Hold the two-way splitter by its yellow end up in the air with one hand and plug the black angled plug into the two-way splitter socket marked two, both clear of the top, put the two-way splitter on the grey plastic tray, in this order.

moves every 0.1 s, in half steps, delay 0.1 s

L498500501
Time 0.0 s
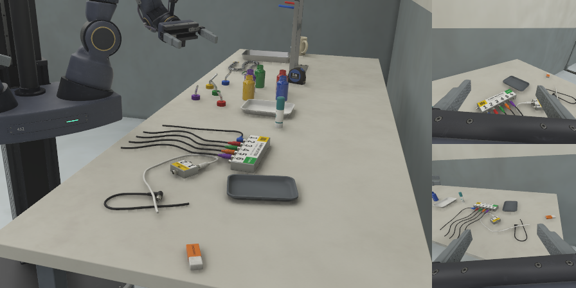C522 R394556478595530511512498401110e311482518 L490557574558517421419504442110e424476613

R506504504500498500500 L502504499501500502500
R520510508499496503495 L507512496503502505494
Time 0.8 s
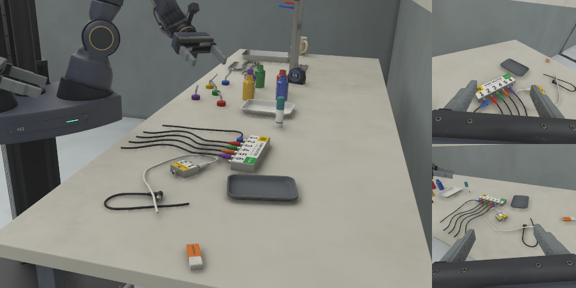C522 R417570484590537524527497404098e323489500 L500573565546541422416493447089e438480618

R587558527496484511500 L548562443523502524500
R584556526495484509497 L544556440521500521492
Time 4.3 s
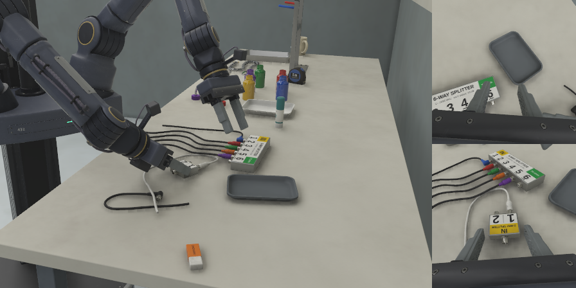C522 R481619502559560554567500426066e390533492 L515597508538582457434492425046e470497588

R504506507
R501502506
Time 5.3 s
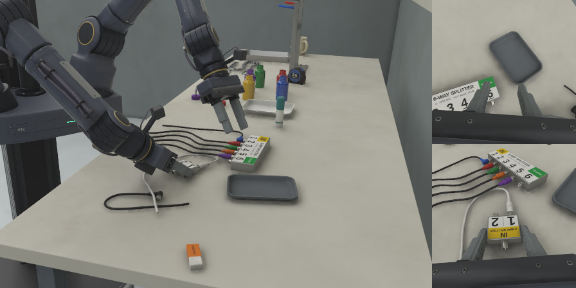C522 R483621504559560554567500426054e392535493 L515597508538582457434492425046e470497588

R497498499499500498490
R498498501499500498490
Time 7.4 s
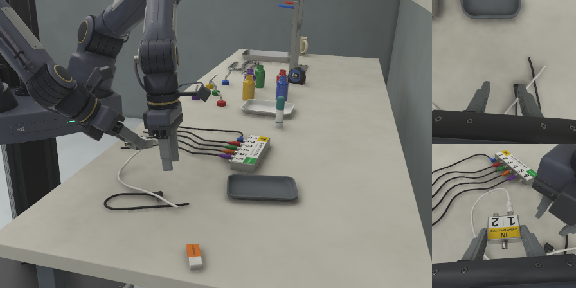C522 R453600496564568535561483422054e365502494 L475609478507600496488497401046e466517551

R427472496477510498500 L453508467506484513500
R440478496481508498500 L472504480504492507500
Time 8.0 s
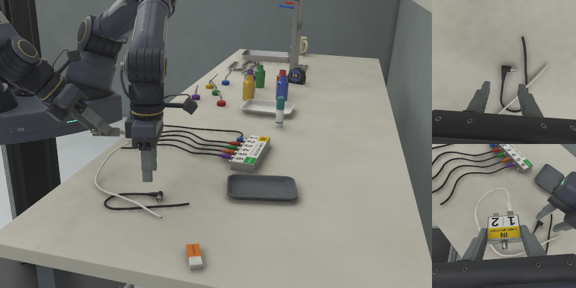C522 R438595495566572520556470423054e351493498 L468611472500600500497500400046e464522544

R499498503
hold
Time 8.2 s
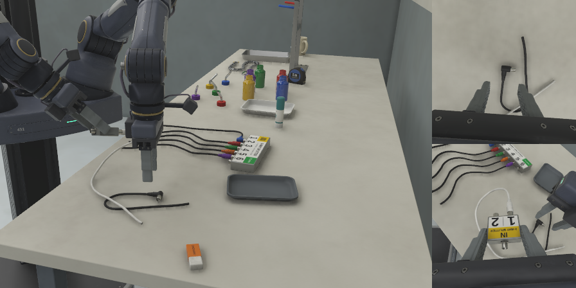C522 R438595495566572519555470422054e351492498 L468611472500600500497500400046e464522545

L498498501
hold
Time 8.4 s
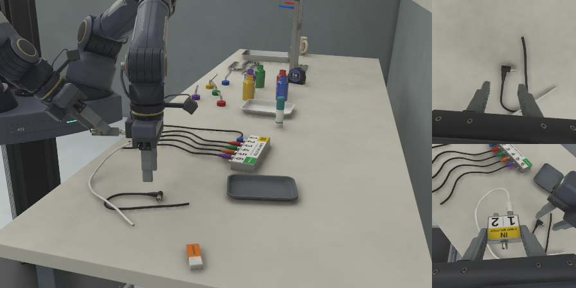C522 R438595495566572519555470422054e351492498 L468611472500600500497500400046e464522545

hold
R501498502
L499498503
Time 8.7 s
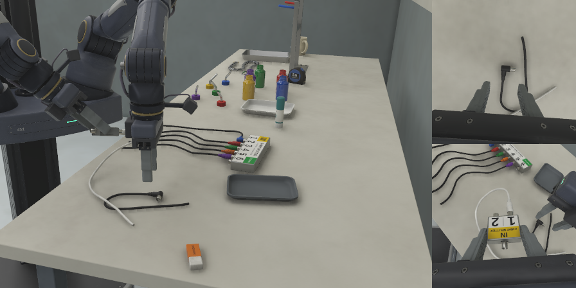C522 R438595495566572519555470422054e351492498 L468611472500600500497500400046e464522545

hold
R499498503
hold
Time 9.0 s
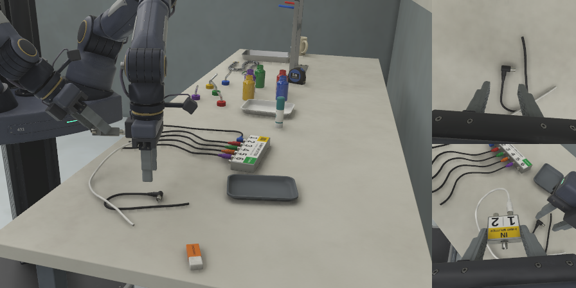C522 R439595495566572519555470422054e351492498 L468611472500600500497500400046e464522545

L498502501500500500474
L499510503
L499520503500502500500
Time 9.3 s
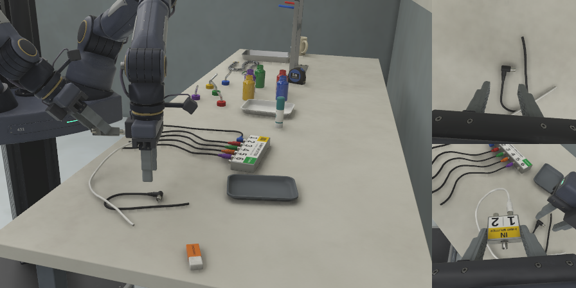C522 R439595495566572519555470422054e351492498 L468611472500600500497500400046e464522544

L499532503
L499540503498502501500
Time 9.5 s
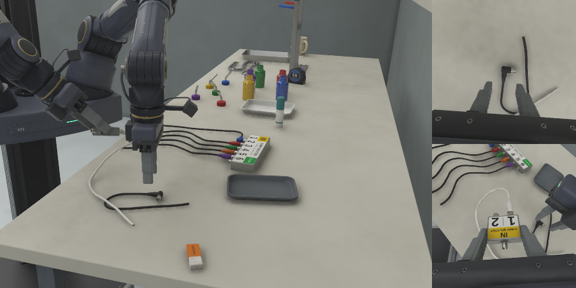C522 R439595495566572519555470422054e351492498 L468614472500600500496500400025e465524544

L499540503
L501530502499502498500
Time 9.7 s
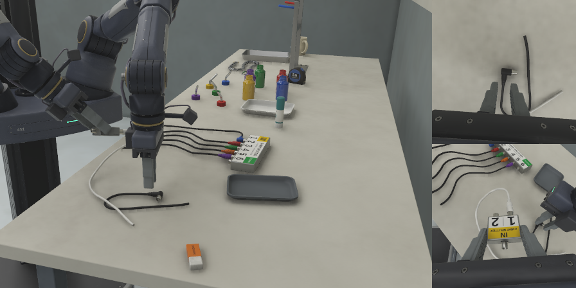C522 R439595495566572519555470422054e351492498 L468619473500600500496500400020e465526543

L499522503
L498514501
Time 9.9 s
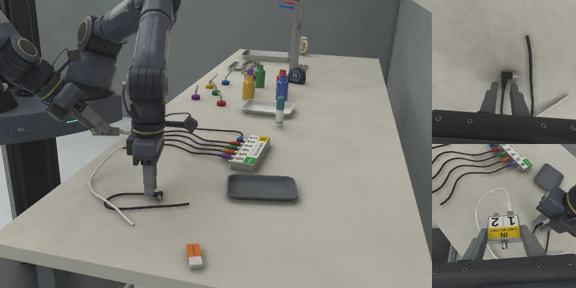C522 R439595495566572519555470422054e351492498 L468621473500600500495500400020e465527543

L499510503
hold
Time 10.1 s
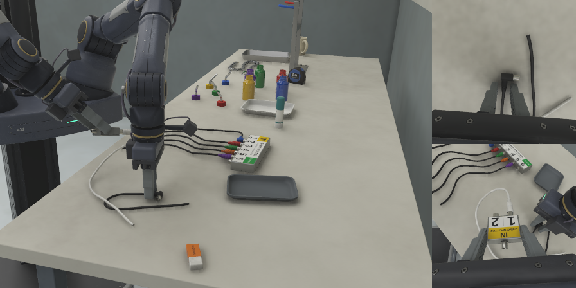C522 R439595495566572519555470422054e351492498 L468623473500600500495500400020e465528542

L498500501
L498498501500500500480
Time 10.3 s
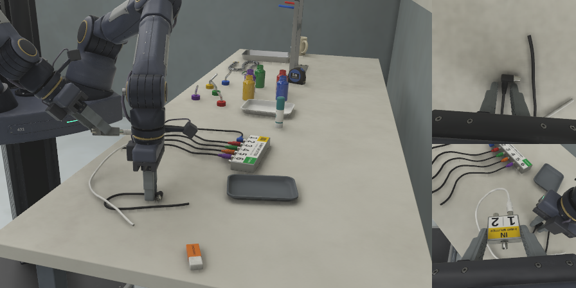C522 R439595495566572519555470422054e351492498 L468624473500600500495500400020e465528542

hold
hold
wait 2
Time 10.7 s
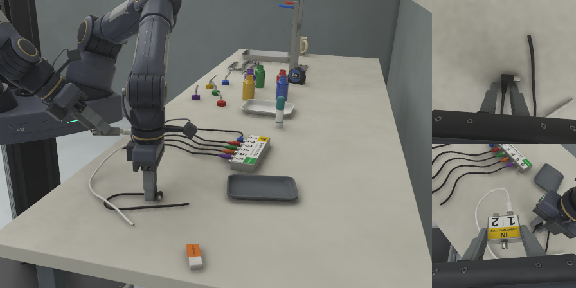C522 R439595495566572519555470422054e351492498 L468624473500600500495500400012e465528542

hold
hold
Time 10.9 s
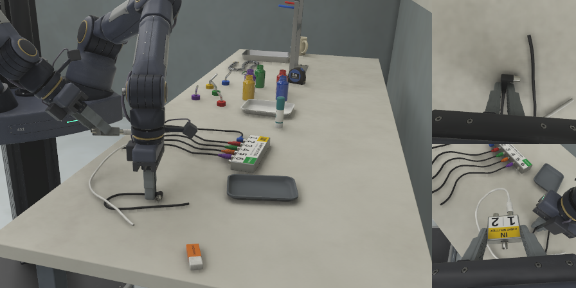C522 R439595495566572519555470422054e351492498 L468624473500600500495500400009e465528542

hold
hold
hold
L501500502
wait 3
R500500500 L507494505
R503500496 L515490513498502501500
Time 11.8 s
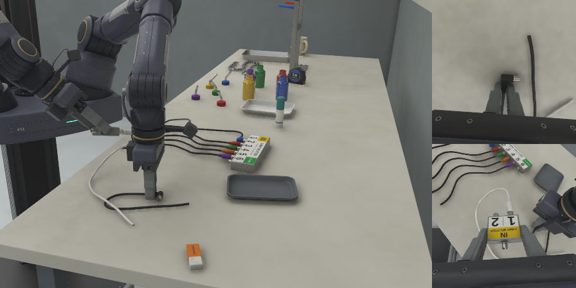C522 R439595495566572519555470422054e351492498 L468624473500600500495500400009e466528542

R505498493 L526482521498504501500
R506498490 L536472527498506501500
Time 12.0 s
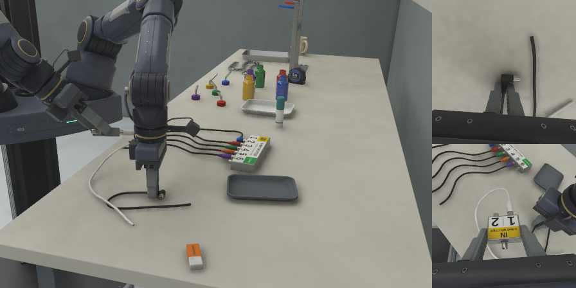C522 R439595495566572519555470422054e351493498 L470623474500600500494500400009e467527543

R507498488 L543466537497512499500
R513498485 L540462545495516498500
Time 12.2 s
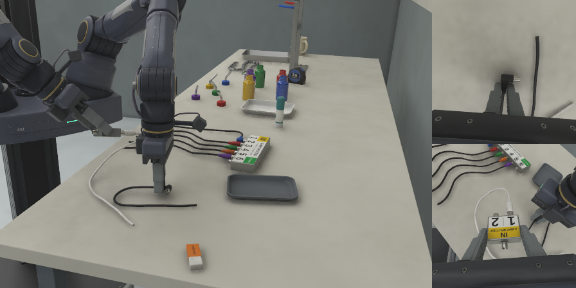C522 R440595493566572519555470422054e353493498 L475620477500600499491499400009e470524549

R517496480497500499500 L535458554493524499500
R520496477 L534454559493530499500
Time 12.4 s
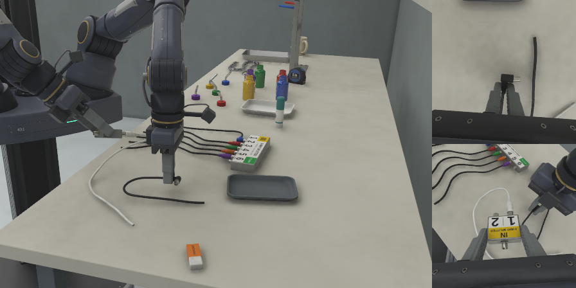C522 R442595491566572519555470422054e354494498 L479616482500600496484496401009e473519556

R523496471 L531452563490532498500e516454574
R528496466499498498500 L526452563490534498500
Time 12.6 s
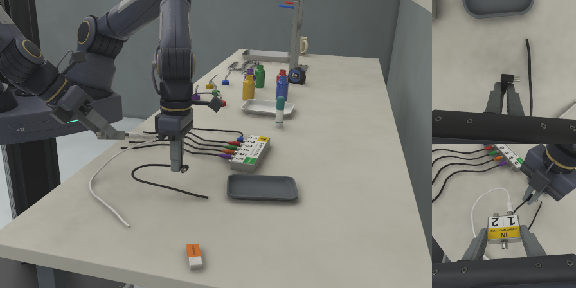C522 R444595488566573519555469423054e356495498 L483611489500600493472493404009e475514564

R532496464496498497500 L525454564490534498500
R536496469496500497500 L521456561490534498500
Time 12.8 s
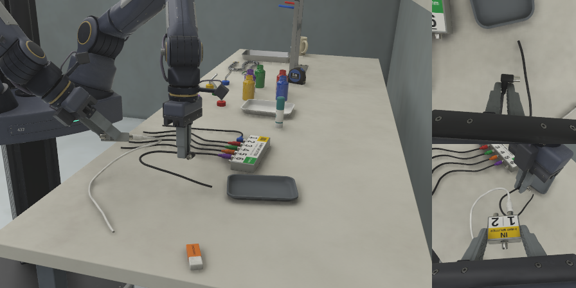C522 R447595485566572519556469423054e358496497 L485607494500599490463491408009e476512569

R540496476 L517460554490532498500
R543494483497500499500 L516468546491530500500
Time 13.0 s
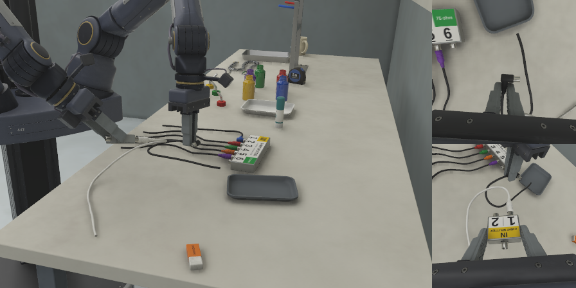C522 R451594482567572518556468424054e361497497 L488602500500599486452488413009e477508577

R548496494 L512478534493528499500
R555498504496500497500 L509486522493528499500
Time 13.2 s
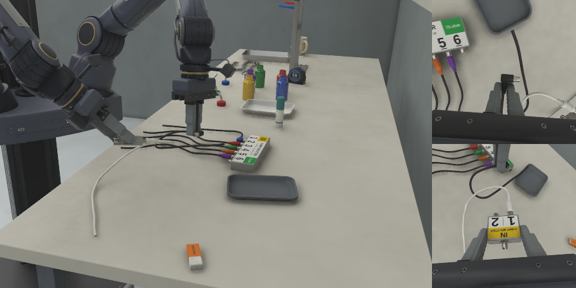C522 R457594479567572518556467424054e367500498 L490598506498598482440484421009e478505587

R560498513 L506494513493526499500
R562496521498500496500 L504500509493524499500
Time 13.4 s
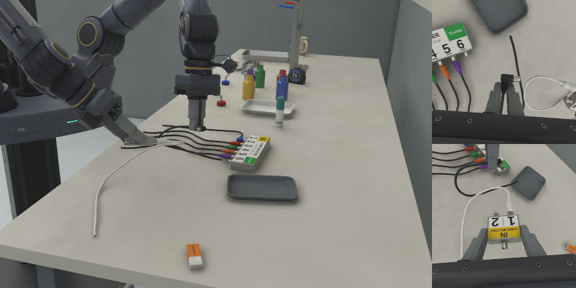C522 R463594480567572517556466425054e371502499 L491597508496598480432483429009e479506590

R562496526 L503502505493522499500
R556498528497500499500 L501502502493520499500
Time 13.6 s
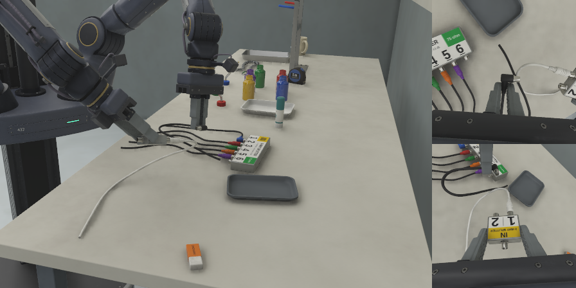C522 R470594482568572517556465425054e376504501 L492598509495597478426481436009e480507592

R546498526 L502506499495518498500
R539498525499500498500 L505508496496514500500
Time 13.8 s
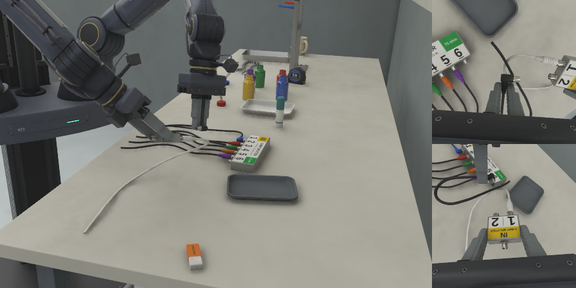C522 R475594484568572516556465425054e378505502 L492598509493597476422480440009e480507592

R529498523 L504510489497510499500
R522498523499500498500 L503512488497506499500
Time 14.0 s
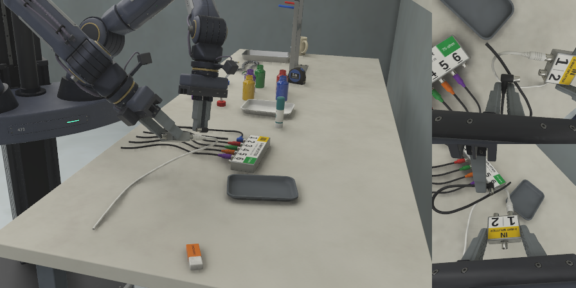C522 R481594488568572516556464425054e383507505 L493599508492596475419479446009e482509592

R512496516 L502508490497504499500
R505496511 L502504495
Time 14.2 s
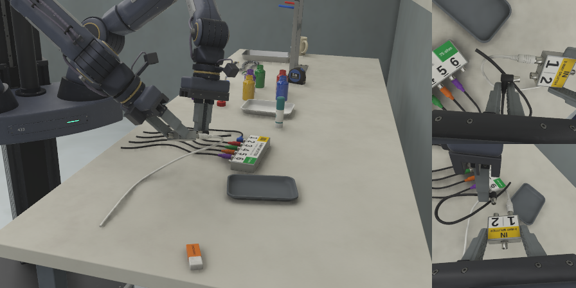C522 R483594490568571516556463425054e384507506 L494601507492596474417479448009e483511591

hold
R499498503
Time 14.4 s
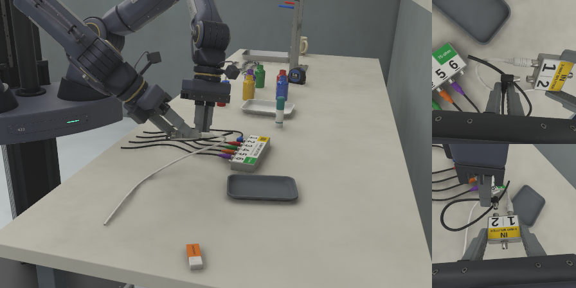C522 R484594491568571516555463425054e384507507 L494601506492596474417479448009e483511591

L497498499
hold
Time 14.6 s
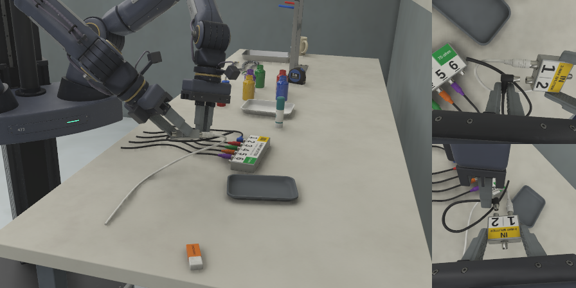C522 R484594491568571516555463425054e384507507 L494601506492596474417479448009e483511591

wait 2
R496496500 L496498500500502500500
hold
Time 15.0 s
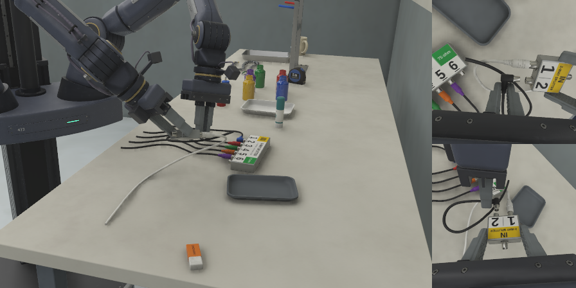C522 R484594491568571516555463425054e384507507 L494601506492596474417479448009e483511591

R496498500
R496498500500498500500
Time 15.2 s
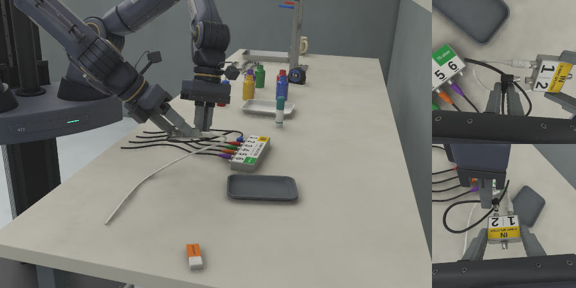C522 R484594491568571516555463425054e384507507 L494601506491596474417479449009e483511591

hold
hold
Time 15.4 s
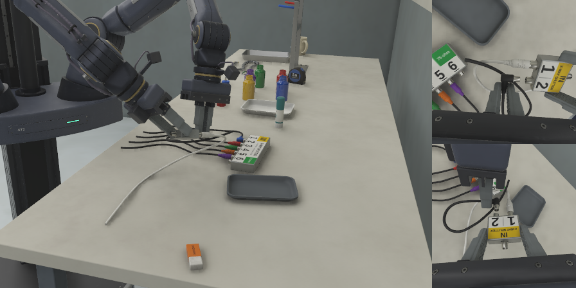C522 R484594491568571516556463426054e384507507 L494601506491596474417479449009e483511591

hold
hold
